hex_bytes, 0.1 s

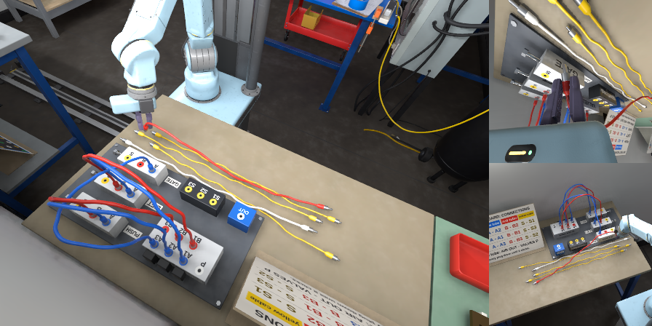R -222 546 486, -3 97 -26, 89 14 43, 12. Camera 665, 8 82 56, 100 -9 0

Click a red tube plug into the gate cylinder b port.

7CE7A97EA7EC73D87DE6B
